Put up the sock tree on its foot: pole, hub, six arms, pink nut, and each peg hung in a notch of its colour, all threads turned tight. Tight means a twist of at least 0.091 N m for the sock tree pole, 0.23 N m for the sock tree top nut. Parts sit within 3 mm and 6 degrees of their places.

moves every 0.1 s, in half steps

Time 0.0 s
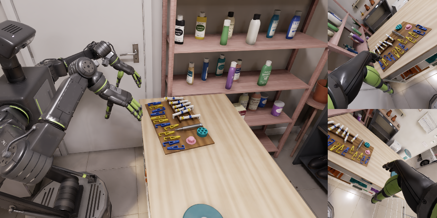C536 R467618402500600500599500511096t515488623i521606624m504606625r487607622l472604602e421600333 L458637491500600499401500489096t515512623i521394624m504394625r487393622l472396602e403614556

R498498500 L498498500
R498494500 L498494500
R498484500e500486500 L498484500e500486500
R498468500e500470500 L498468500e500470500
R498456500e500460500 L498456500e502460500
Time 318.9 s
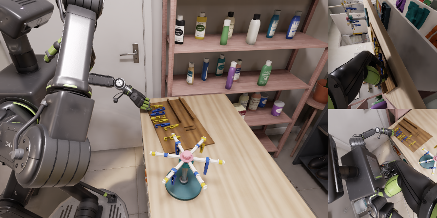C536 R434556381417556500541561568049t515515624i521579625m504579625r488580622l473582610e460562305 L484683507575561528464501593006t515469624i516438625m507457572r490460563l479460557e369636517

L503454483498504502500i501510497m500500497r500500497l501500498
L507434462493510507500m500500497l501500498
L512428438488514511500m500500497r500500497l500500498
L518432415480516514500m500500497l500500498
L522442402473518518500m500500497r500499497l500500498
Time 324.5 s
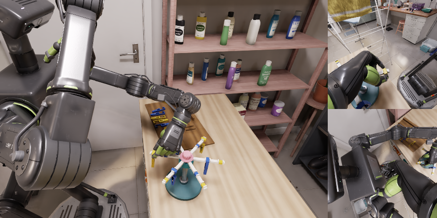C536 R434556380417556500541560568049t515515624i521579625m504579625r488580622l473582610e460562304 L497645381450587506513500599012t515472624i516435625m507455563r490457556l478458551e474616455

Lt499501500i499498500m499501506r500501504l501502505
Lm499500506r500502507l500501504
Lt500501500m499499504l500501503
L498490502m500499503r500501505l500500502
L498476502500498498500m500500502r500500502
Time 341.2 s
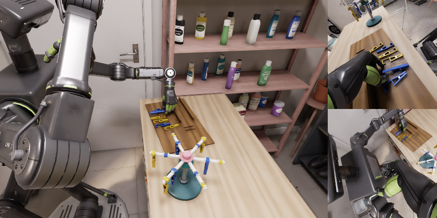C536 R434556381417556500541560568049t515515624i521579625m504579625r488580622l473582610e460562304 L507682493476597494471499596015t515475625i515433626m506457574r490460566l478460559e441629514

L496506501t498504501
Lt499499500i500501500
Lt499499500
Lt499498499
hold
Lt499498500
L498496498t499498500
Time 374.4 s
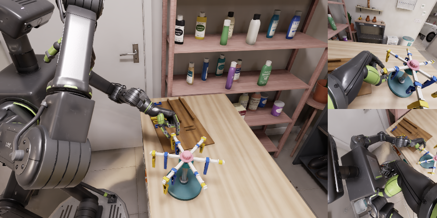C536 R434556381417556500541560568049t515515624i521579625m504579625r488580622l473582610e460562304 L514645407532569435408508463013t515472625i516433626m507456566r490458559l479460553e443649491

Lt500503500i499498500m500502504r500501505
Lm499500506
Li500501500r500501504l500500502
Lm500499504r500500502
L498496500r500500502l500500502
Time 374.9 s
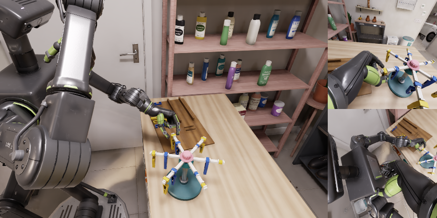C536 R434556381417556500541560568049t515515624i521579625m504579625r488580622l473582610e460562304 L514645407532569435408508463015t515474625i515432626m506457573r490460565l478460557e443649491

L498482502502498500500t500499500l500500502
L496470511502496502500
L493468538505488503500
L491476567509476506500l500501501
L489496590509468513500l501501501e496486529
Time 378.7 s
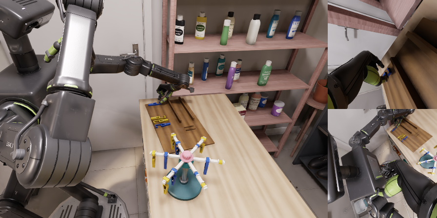C536 R434556381417556500541561568049t515515624i521579625m504579625r488580622l473582610e460562304 L502679521446582482531500405014t515473625i515432626m507457574r490460566l479461559e464611500

L502520498
L498518500
L496510499
hold
hold
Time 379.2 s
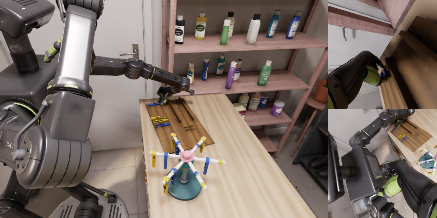C536 R434556381417556500541561568049t515515624i521579625m504579625r488580622l473582610e460562304 L503683521446582482531500405014t514473624i515432626m507457574r490460566l479461559e465613496

Lt501501500
L498498498t501495500i500507500
hold
Li500503499
Lt501494500
hold
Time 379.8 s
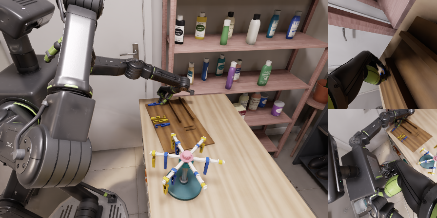C536 R434556381417556500541561568049t515515624i521579625m504579625r488580622l473582610e460562305 L503683521446582482531500405009t514469625i515434626m507457574r490460566l479461559e465614496

Lt501494500
Lt501494500
Lt501498499
Lt502494498i501507498m500500499
Lt502491496i501512497m500500497r500500497l500500498
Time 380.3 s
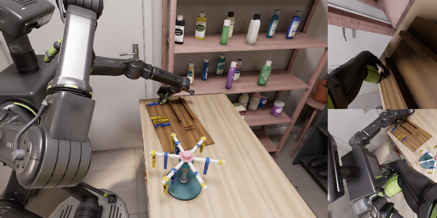C536 R434556381417556500541561568049t515515624i521579625m504579625r488580622l473582610e460562304 L503683521446582482531500405006t514465625i515433626m507456574r490460566l479461559e465614496

L498496498t502490497i502512497
L497482494498502500500t502490497i502513497m500500497l501500497
L499466486494504499500t501494499i501510498m500500497r500500497
L506458458485512497500t501495498i501507498m500500497l500500498
L514460426474524493500t501495499i501505499m500500497r500500497l500500498
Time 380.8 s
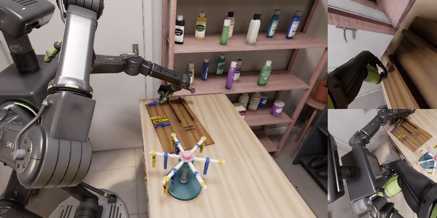C536 R434556381417556500541561568049t515515624i521579625m504579625r488580622l473582610e460562304 L504677517446582480526494404005t514466625i515435625m507456569r491460561l479461556e463610501

L518464405464534491500t501494498m500500497e489470525
L520466394457542488500t501492498i501506499r499499498l500499498e495474517
L524468391453546487500i501508498m500499498e494480511
L522470394452550485500t501491497i501509497m500499498r499499498
L521470398454550484500t501490497i501511497m500499497r500499498l500499498
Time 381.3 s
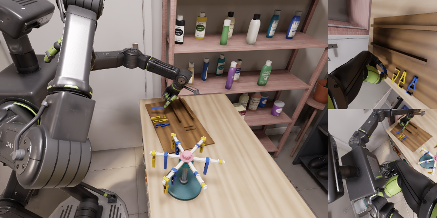C536 R434556381417556500541561568049t515515624i521579625m504579625r488580622l473582610e460562304 L510669488444578471484456412005t515465624i516435625m507455566r490459559l479460553e461603506

L522470402456552482500t501489497i501511497r500499498
L522472404457552480500t501488496r500499498
L520472404457552478500i502511497l500499499
L520470404459552477500m500500499r500499499
L521470408462552475500e506500491
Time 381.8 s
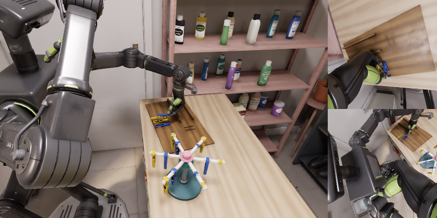C536 R434556381417556500541561568049t515515624i521579625m504579625r488580622l473582610e460562304 L516661461443576469439435455005t515465624i515435625m507455563r490458556l478458551e461604506

L520468406462552473500t501491497i501510497
L520466406464552470500t501490497i501511497
L522464402465550468500t501489497i501512497
L523462400465550466500
L523460398464548464500
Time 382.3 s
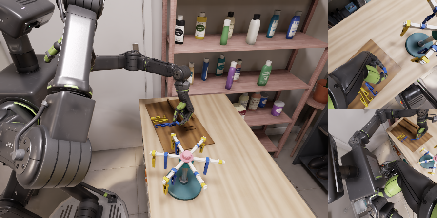C536 R434556381417556500541561568049t515515624i521579625m504579625r488580622l473582610e460562304 L522652434450581469414452514005t514465624i515435625m507455563r490457556l478458551e464606501

L525458397466546462500e519512464
L526456395470542463500
L527454397473538465500
L526462405477530468500
L527470417481524473500
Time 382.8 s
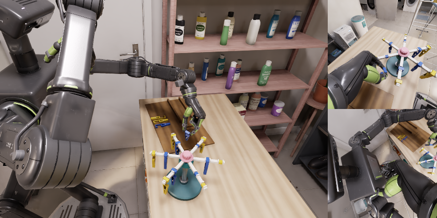C536 R434556381417556500541560568049t515515624i521579625m504579625r488580622l473582610e460562304 L530641408463586464417487554005t514465624i515435625m507455563r490457556l478458551e471609487

L519488441487516484500
L512506467492506491500
L506508487t501490497i502510497
L500502498500500498500t500494498i501506498
Lt500495499i501505499m499500502r500500501l501501501
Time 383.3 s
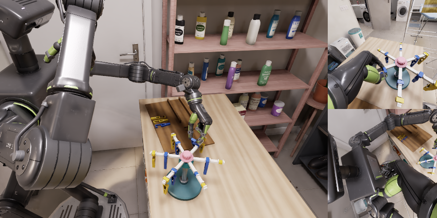C536 R434556381417556500541560568049t515515624i521579625m504579625r488580622l473582610e460562304 L534640396469586460422501563005t514465624i515435625m507455563r490457556l478458551e473611480

Lm499501503r500501502l501501502
hold
Lm500500502r500501502
L498498502
L497498505
hold
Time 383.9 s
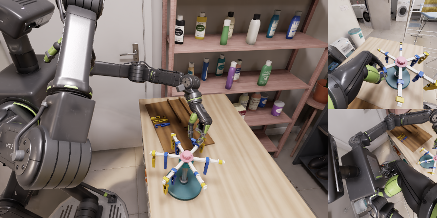C536 R434556381417556500541560568049t515515624i521579625m504579625r488580622l473582610e460562304 L534640396469586460422501563006t514466625i515434626m506456566r490459559l479459553e473611480

hold
hold
L498504498498496498500
L497508496497494496500
L503506493497496496500
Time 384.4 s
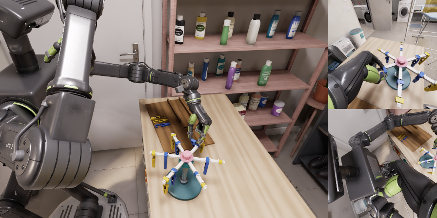C536 R434556381417556500541560568049t515515624i521579625m504579625r488580622l473582610e460562304 L534641396471586459421503561006t514466625i515434626m506456566r490459559l479459553e472613481

L510500490
L514498487
L514498487
L509500494
L502502502
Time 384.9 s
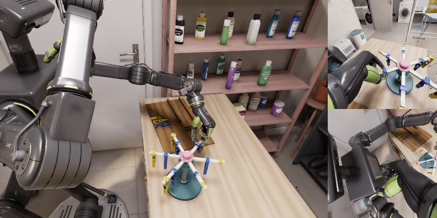C536 R434556380417556500541560568049t515515624i521579625m504579625r488580622l473582610e460562304 L538642393472586458421504561006t514466625i515434626m506456566r490459559l479459553e473612476

L499508506
L499512504
hold
L498500500
hold
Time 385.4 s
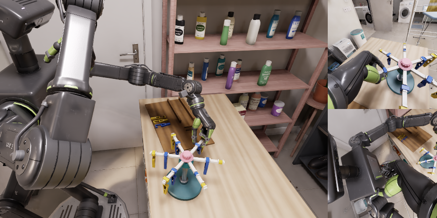C536 R434556381417556500541560568049t515515624i521579625m504579625r488580622l473582610e460562304 L538644393472586458420504561006t514466625i515434626m506456566r490459559l479459553e473613476

hold
Lt501497499i500503499
Lt499500500i500501500
Lt500502500i500498500
Lt500504500i500496500
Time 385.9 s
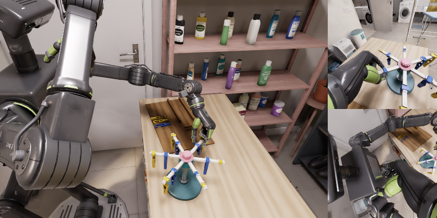C536 R434556381417556500541560568049t515515624i521579625m504579625r488580622l473582610e460562304 L538644393472586458420504561007t513467625i515433626m506456566r490459559l479459553e473613476

Lt500504500i500496500
Lt500506500i500498500m500500501r500500501l500500501
Lt501505500i500502500m500501504r500501503l500501503
Lt501503500m500500505r500502503l500501504
Lm500500502r500502503l500501504
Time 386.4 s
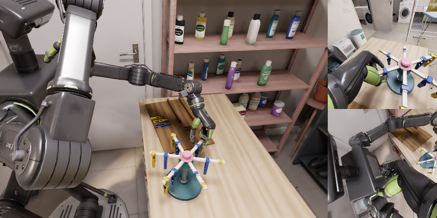C536 R434556381417556500541560568049t515515624i521579625m504579625r488580622l473582610e460562304 L538644393472586458420504561015t514474625i515432626m506456570r490460562l478460556e473613476

Lt501500500m500500502r500501503l501501503
L496488503m500500502l501501502
L495474505l500500501e505482505
L486468521500506498500m500500502r500499501l500500501
L470472547500512498500m500500502r500499501
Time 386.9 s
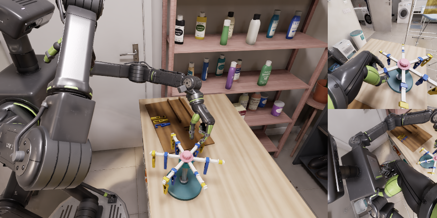C536 R434556380417556500541560568049t515515624i521579625m504579625r488580622l473582610e460562304 L536640397472587459422504563014t515474625i515432626m506456572r490460565l479461559e473611479

L460490569500518498500m500500502r500499501
L457516584502520498500r500500501
L460534589499522496500
L462540589499524496500
L464540588501526496500
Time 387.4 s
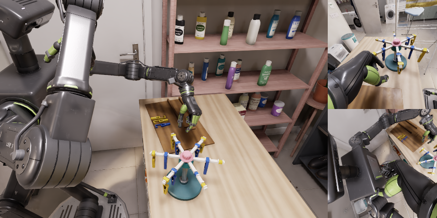C536 R434556381417556500541560568049t515515624i521579625m504579625r488580622l473582610e460562304 L526647420467588465437507577014t515474625i515432626m506456574r490460566l479461560e465617495

L467538590501526494500e471512540
L467538592501526496500e473506538
L469536592504526497500
L471536591506524497500
L471534591507524497500
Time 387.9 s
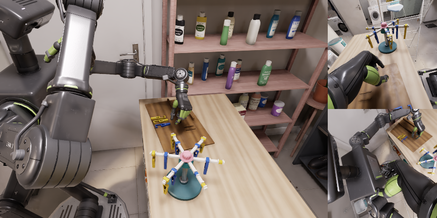C536 R434556381417556500541560568049t515515624i521579625m504579625r488580622l473582610e460562304 L518658446464590476457506590014t515474625i515432626m506456574r490460566l479461560e457619505

L471534591508524498500
L473534591508522498500
L473536591506520499500
L473536593506518501500
L476536588506516501500e497492507
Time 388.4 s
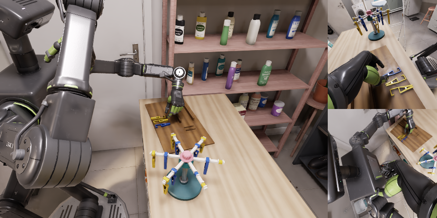C536 R434556381417556500541561568049t515515624i521579625m504579625r488580622l473582610e460562304 L511668473461591489475501597014t515474625i515432626m506456574r490460566l479461560e453620510

L477540582506514499500e501494504
L484538562504512499500
L490536533
L494524509
L496510501
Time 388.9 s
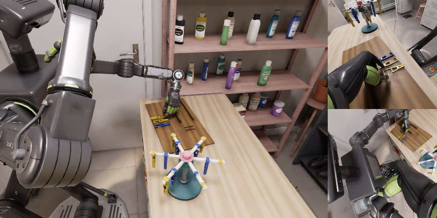C536 R434556381417556500541561568049t515515624i521579625m504579625r488580622l473582610e460562304 L508678485461592493482499598014t515474625i515432626m506456574r490460566l479461560e453620509

hold
hold
hold
hold
L499496496
hold
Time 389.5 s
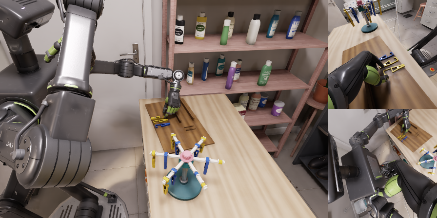C536 R434556381417556500541561568049t515515624i521579625m504579625r488580622l473582610e460562304 L508678485461592494482499598014t515474625i515432626m506456574r490460566l479461560e453620509

hold
hold
L498504498500502498500
L496510501
L496514501
L496512499
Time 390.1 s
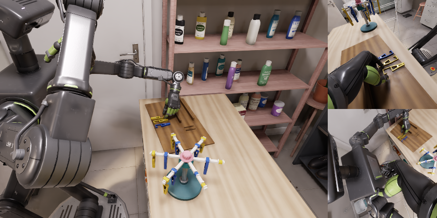C536 R434556381417556500541561568049t515515624i521579625m504579625r488580622l473582610e460562304 L508681485461592494483499598014t515474625i515432626m506456574r490460566l479461560e453621508

L496508503502500500500
L495502507
L497502505
L498504500
hold
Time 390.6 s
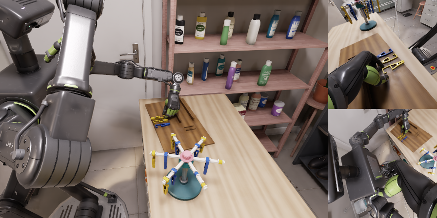C536 R434556381417556500541561568049t515515624i521579625m504579625r488580622l473582610e460562304 L508682486461592494483499598014t515474625i515432626m506456574r490460566l479461560e453622508

hold
Lt500494500i500506500
hold
Lt500494500i500506500
Lt499494500i500507500
Lt500495498i501506498
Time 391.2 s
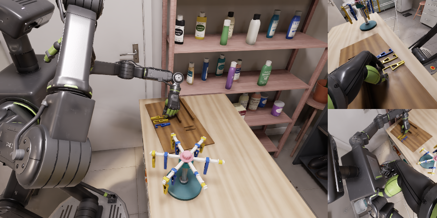C536 R434556381417556500541561568049t515515624i521579625m504579625r488580622l473582610e460562304 L508682486461592494483499598008t515469625i515437626m506456574r490460566l479461560e453622508

Lt500491497i501510497m500500498r500499498l500500498
L498498500t501488495i502513495m500500497r500500497l501500497
L497482496t501491497i501508497
L498464492500500498500t501493498i501507498m500500497r500500497l501499497
L503442473501502494500t501495499i501505499m500500497r500500497
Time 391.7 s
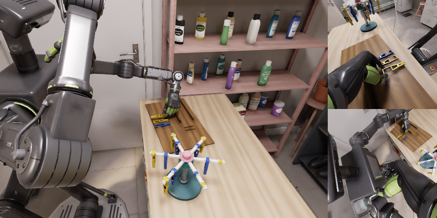C536 R434556381417556500541561568049t515515624i521579625m504579625r488580622l473582610e460562304 L508680485462592494483499598007t515469624i515438625m506456571r491460563l479461557e452621509

L508426449500504492500m500500497l500500498
L511422431500506492500m500500497r499499498l500499498
L515428420502506489500e513480495
L518432413502506487500e520476490
L518436413499506486500
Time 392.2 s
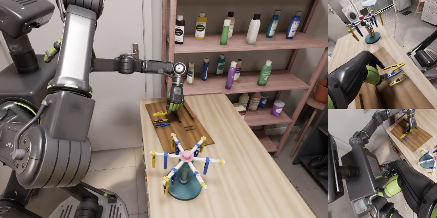C536 R434556381417556500541561568049t515515624i521579625m504579625r488580622l473582610e460562304 L512660467471596498488499599007t515469624i516438626m507456567r490459560l479459554e454615510

L519438411499506484500
L519440411501506484500
L519442409500508482500
L519442409498508480500
L521444408498506480500
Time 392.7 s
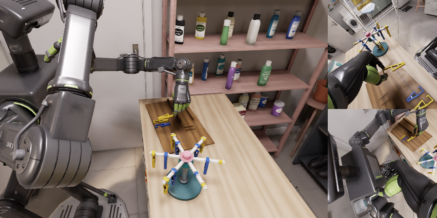C536 R434556381417556500541561568049t515515624i521579625m504579625r488580622l473582610e460562304 L519644442487599499494501600007t515469624i516438626m507456567r490459560l479459554e462611502

L521446410500506478500t501494499r500499500e534474457
L521448408499508476500
L521450408499508474500
L523452408499506472500
L523454408498506470500t501493498i501507498r500500499
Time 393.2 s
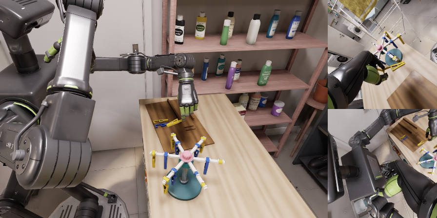C536 R434556381417556500541560568049t515515624i521579625m504579625r488580622l473582610e460562304 L526630416511599499501501600007t516469625i516438626m507456567r490458560l479459554e471605488

L525456408498506468500t500494498i500506498
L525458410498506468500e520476445
L527462409497506466500t501493498i501507498m500500499e519476441
L529466409497506466500t501491498i501508498m500500498r500499499l500500499e516478438
L531472408497506466500t501490498i501509497m500500497r500499498
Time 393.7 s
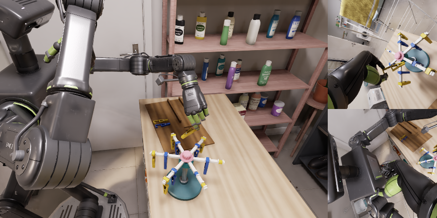C536 R434556381417556500541560568049t515515624i521579625m504579625r488580622l473582610e460562304 L535619390540592495508502600007t515469624i515438626m507456566r490459559l479459553e477598472

L535480406497504466500t501489497i502511497l500499498
L539494409495504466500t501489497i502512496m500499498r500499498
L542512414495506466500
L542546435497504466500
L539574458498504468500e495532473
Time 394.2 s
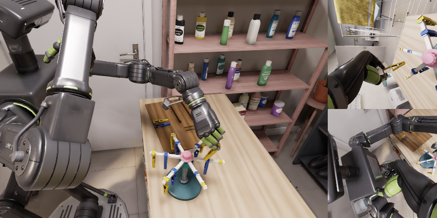C536 R434556380417556500541560568049t515515624i521579625m504579625r488580622l473582610e460562304 L548620365566574491513501599007t515468624i515438625m507455563r490457556l478458551e478599453

L529590490497504472500e494542503
L519590515496502478500e491556518
L508572521497502486500t501490497i501509497m500500499e491548518
L501546518t501494498i501506498
L498522509500500498500t501495499i501505499m500501501r500500501l500501501
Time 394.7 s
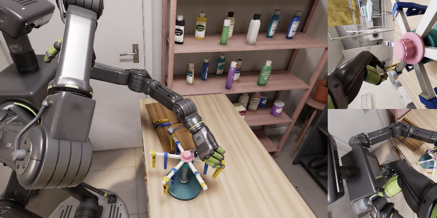C536 R434556381417556500541561568049t515515624i521579625m504579625r488580622l473582610e460562305 L553640366577562488516500599007t515469624i515438625m507455563r490457556l478458551e476610456

Lm500501503r500501502l500501502
L496498503t500495499
Lm500500503
hold
L497498507502500500500
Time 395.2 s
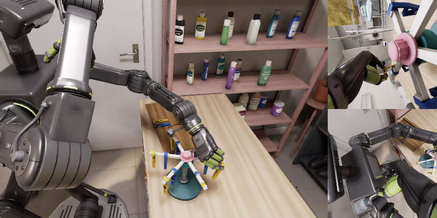C536 R434556380417556500541560568049t515515624i521579625m504579625r488580622l473582610e460562304 L553641366578562488515501599007t515469624i516437626m507456566r490458558l478459553e476611456

L498500511506500499500
L498500511508500498500
L496500511506500499500
L497498517504500499500
L500498522
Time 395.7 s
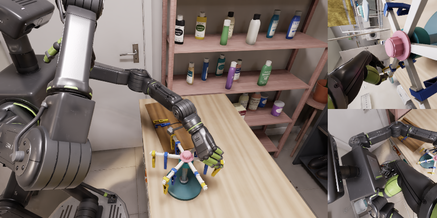C536 R434556380417556500541560568049t515515624i521579625m504579625r488580622l473582610e460562304 L553642369578562491515495599007t515469624i516437626m507456567r490458558l478459553e476610458

L500498522
L500498522
L499500515
L497504505
L496510501
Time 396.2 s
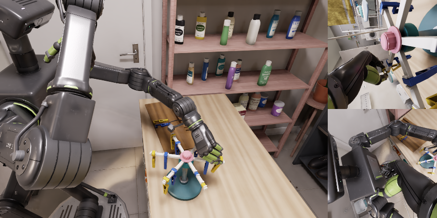C536 R434556381417556500541560568049t515515624i521579625m504579625r488580622l473582610e460562304 L554642373578562491515495599007t515469624i516437626m507456567r490458558l478459553e476611461

L496512501
L496508503
hold
L496498503
hold
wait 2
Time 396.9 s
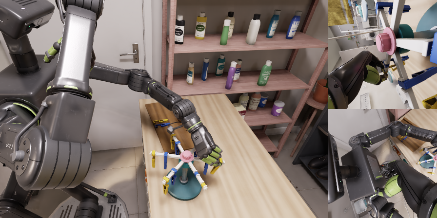C536 R434556380417556500541560568049t515515624i521579625m504579625r488580622l473582610e460562304 L554645372578562491515495599007t515469624i516437626m507456567r490458558l478459553e476612461

L496496503
L495496505
hold
hold
hold
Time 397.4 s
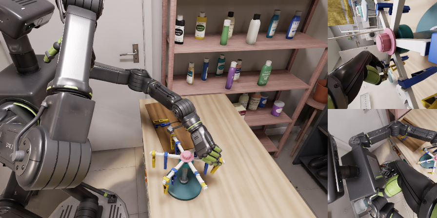C536 R434556380417556500541560568049t515515624i521579625m504579625r488580622l473582610e460562304 L553644373578562491515495599007t515469624i516437626m507456567r490458558l478459553e476612461

L498498502
Lt501496499i500505499r500500501
Lt500499500i500502500r500500501
Lt500501500i500499500r500500499
Lt500503500i500497500r500500499
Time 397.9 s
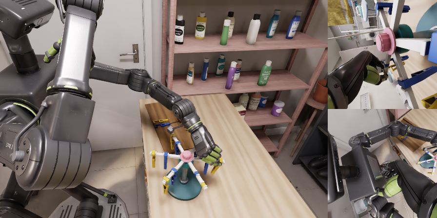C536 R434556380417556500541560568049t515515624i521579625m504579625r488580622l473582610e460562304 L554645373578562491515495599009t515470625i515436626m507456567r490458559l478459553e476612461

Lt500505500i500496500
Lt500504500
Lt500502500m500500502r500500502l500500502
Lm500501504
Li500500499m500501505
